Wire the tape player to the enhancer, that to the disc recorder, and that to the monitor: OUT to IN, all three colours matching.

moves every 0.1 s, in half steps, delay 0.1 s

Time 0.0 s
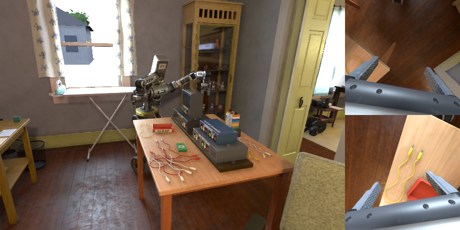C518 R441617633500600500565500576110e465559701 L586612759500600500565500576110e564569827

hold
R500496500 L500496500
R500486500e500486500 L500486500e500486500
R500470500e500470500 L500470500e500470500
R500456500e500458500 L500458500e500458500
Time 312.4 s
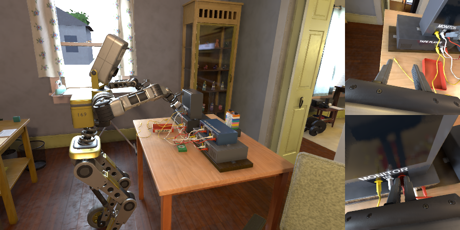C518 R527614621566573519528500404010e475559542 L466601670576564505507500400047e353576672

R498500500
hold
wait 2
R498500498500500500510
hold
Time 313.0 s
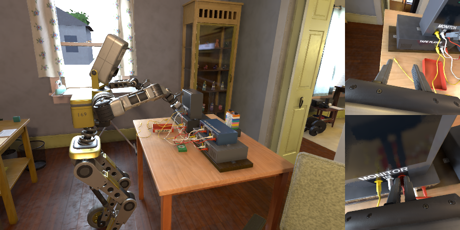C518 R527614621566572520528500404010e475558541 L467601670576564505507500400047e353576672

hold
hold
hold
hold
R488486497 L504516502500490504500
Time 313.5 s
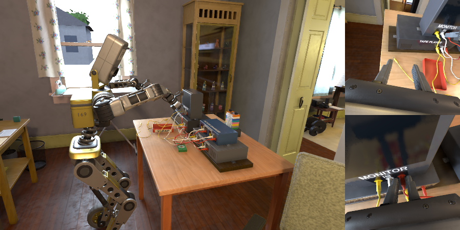C518 R527614621566572520528500404020e475558541 L467601670576564505507500400047e353576672

R475472492 L508536501501478508500
R464458477500500502500 L512552501499470510500
R458454460498500504503 L514558503497464510500
R467464433498498504500 L514562503495462513500
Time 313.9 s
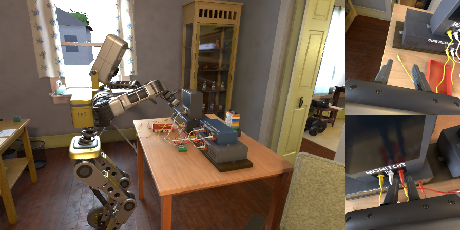C518 R521608617566573520528501404020e476553538 L468609670571569517523500403047e357574673

R483480409499494506503 L514562503495460513500
R497494394497494510500e528462395 L514564503495460513500
R503502389495494511503 L514564501493462513500
R505506389495492511500 L512564503491462511500
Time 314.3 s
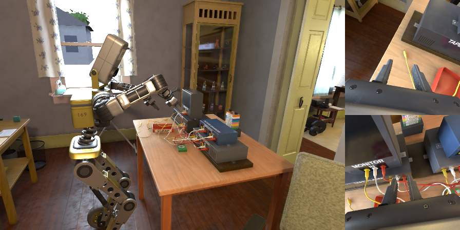C518 R518604598561576521531501405028e481543520 L472623671557575533550500413047e371572676

R505504389497492510500 L512560501493462511500
R505504389497494510500 L512550499493468509500e564500498
R505504389495494511505 L510538497495476507500e552498495
R505504389495494511500e487502391 L504522500496486502500
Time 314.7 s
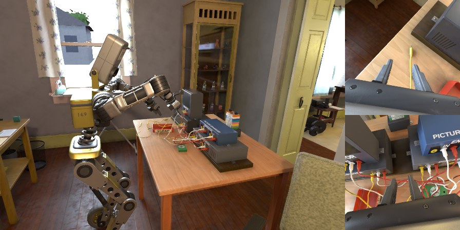C518 R519605572554581522537501407033e484541490 L474636671541581541571500430047e389572676

R505504389495492509503e479506392
R503502391495492509500 L498500500500500500500
R503504391495494511500
R505504391495494511500
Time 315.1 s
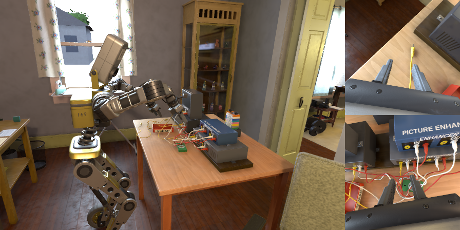C518 R520605548547585523542501409036e478544467 L474637671540582542572500431047e389572676

R503504391495494509505
R503502391495494509500e451532412
R505502389495494509500e446534421
R505504389495492509500e445540427
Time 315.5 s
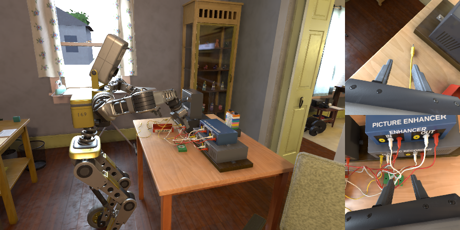C518 R521606525540589522546501411041e468551448 L474637671540582542572500431047e389572676

R505504391495492509505
R504502397495494509500
R505502405495494509500
R503502425495494507500
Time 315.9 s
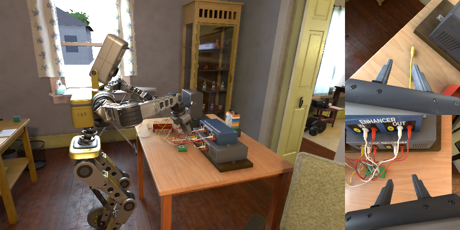C518 R522606505534591521550501414046e460559438 L474637671540582542572500431047e389572676

R503502449
R502500476
hold
hold
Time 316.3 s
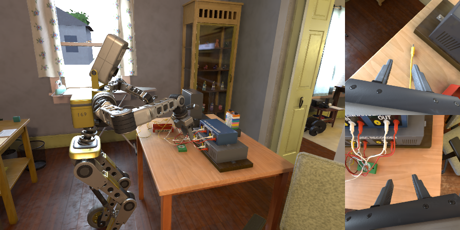C518 R522607496532593520552501415046e454564433 L474637671540582542572500431047e389572676

hold
R500500500
B501500500
B510500500
B524500500
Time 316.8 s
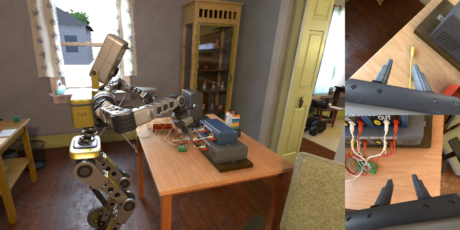C518 R522607496532593520552500415046e455564434 L475637671540582542572500431047e390572676

B536500500
B537500500
B526500500
hold
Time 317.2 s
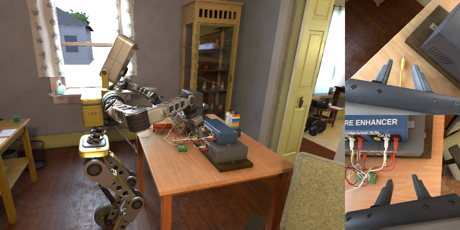C518 R536607501532593520552501415046e466564438 L488637675540582542572500431047e401572680

R496498498500500500500
hold
hold
hold
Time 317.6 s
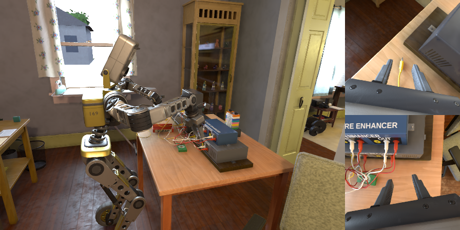C518 R536607501532593520552501415046e469564439 L489637676540582542572500431047e404572681

hold
L502514502504498496473
L506528503507494493500
L506538503509492493500
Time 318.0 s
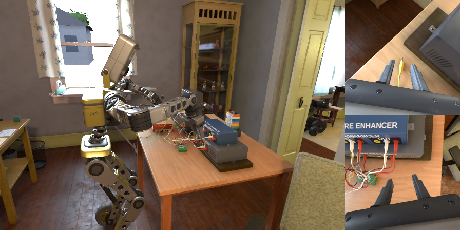C518 R536607501532593520552501415046e469564439 L489639676541580544573500432023e404572681

L506538503507494493500
L502532504
L502524502502500498500
L500514500
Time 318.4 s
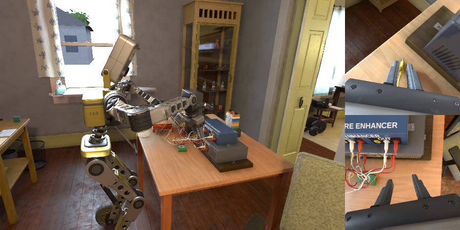C518 R537607501532593520552501415046e469564439 L490646677542577548576500434020e408576681

hold
hold
L500498500500500500480
hold
hold
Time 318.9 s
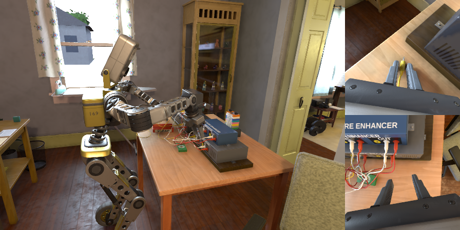C518 R537607501532593520552501415046e469564439 L490647677542576549575500434020e408576681

hold
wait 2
L500482500500500500506
L500460498
L495436490500504500500
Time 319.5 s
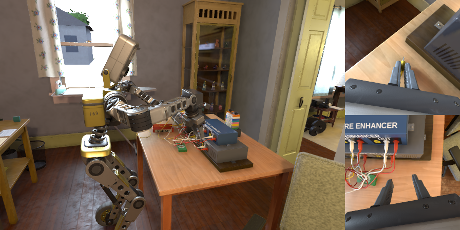C518 R537607501532593520552501415046e469564439 L490646677542576549575500434010e408576681

Re500502500 L492418483498508502500e474470505
L485410471496512504500e470468503
L480406458496518504500e468474501
L477406452496520504500e468476501
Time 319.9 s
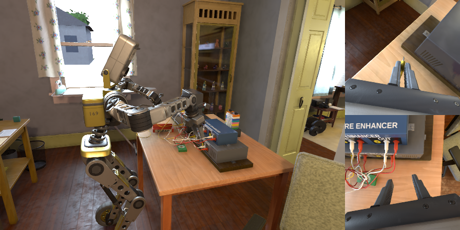C518 R537607501532593520552501415046e469564439 L488629673544578545572500430010e402571681

L481406450494520505500e480472498
L486408443495518507500e496472498
L490410439497518506500e510472497
L495414434497518506500e523464494
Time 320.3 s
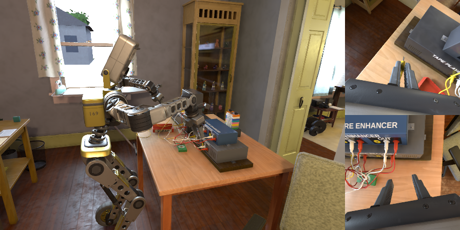C518 R537607501532593520552501415046e469564439 L484609662547580536561500421010e398565681

L499416432496516504500
L505418427496514504500
L508424423498514504500
L514432418498516502500
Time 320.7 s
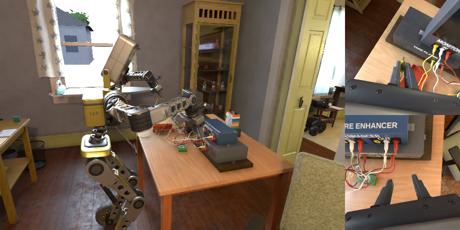C518 R537607501532593520552501415046e469564439 L484591647548583529551500414010e404557679

L521442411500516500500e559446468
L531456404500512498500e568444459
L536472402502512496500
L542488401503510494500
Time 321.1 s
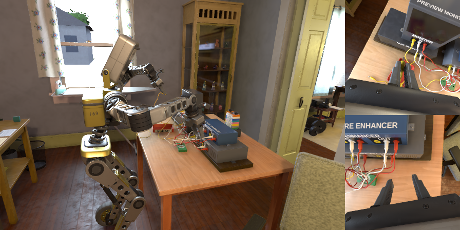C518 R536607501532593520552500415046e469564439 L488579628550583523542500409010e418545672

L546500401503510490500
L550508401503510490500
L551512403501508490500e571480431
L551516405501508490500e567484425
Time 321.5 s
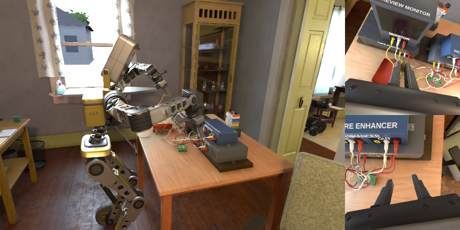C518 R537607501532593520552500415046e469564439 L499578605557579521534501406010e439538656

L549520405503508490500
L549530409503506492500
L550538413501504494500
L550548417499504494500
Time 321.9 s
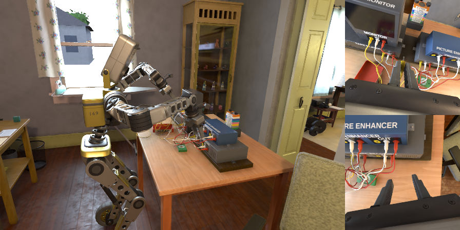C518 R537607501532593520552500415046e469564439 L509582587563575520530501405010e449537643

L548556421501502494500
L547562425
L545566429500500496500
L545568431
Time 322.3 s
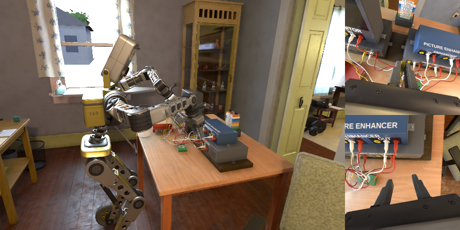C518 R537607501532593520552500415046e469564439 L519594570565573520529501404010e460543626

L548568433500500496500e526542421
L551568447
L553564465
L551552489
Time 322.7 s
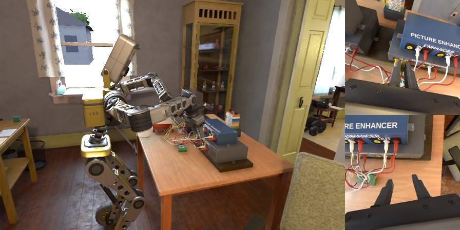C518 R537607501532593520552501415046e469564439 L529608556567571521529500404010e466553610

L547538507
L540524514
L529514511
L517504506
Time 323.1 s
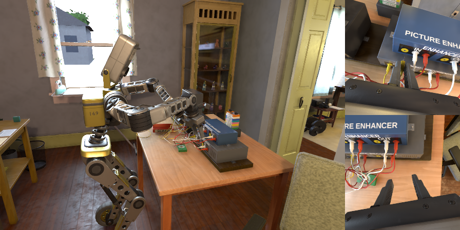C518 R537607501532593520552500415046e469564439 L539617555567572520529500404010e468560605

hold
hold
L500500500502500500500
hold
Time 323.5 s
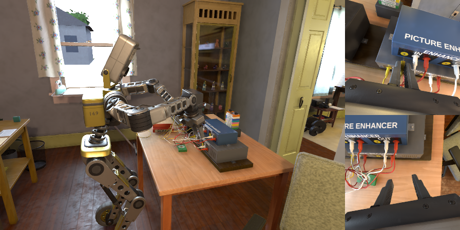C518 R537607501532593520552501415046e469564439 L541618556567571520529500404010e468561605

L500500500
L500500502500500500490
L502500502498502500500
L506500503
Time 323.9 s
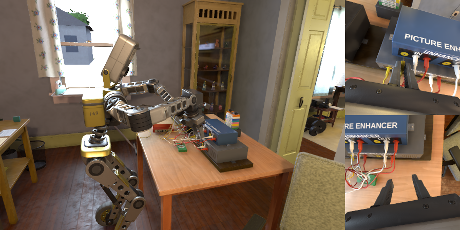C518 R537607501532593520552501415046e469564439 L541618556567571521529500404010e468561605

L510500503
L510500503
L510500501
L510498503
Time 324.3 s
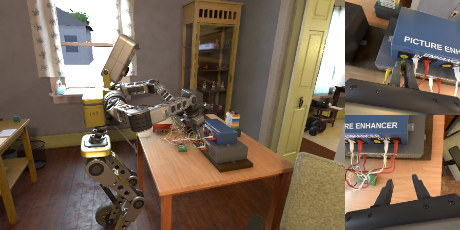C518 R537607501532593520552501415046e469564439 L543618557567571520528500404010e468562605

L510500503
L513500505
L515500505
L515500505
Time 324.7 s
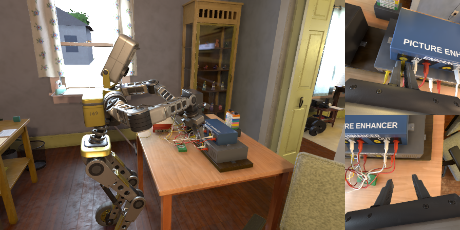C518 R536607501532593520552501415046e469564439 L545618557567572520528500404010e468562605

L517500506
L521500506
L523500508
L525500508
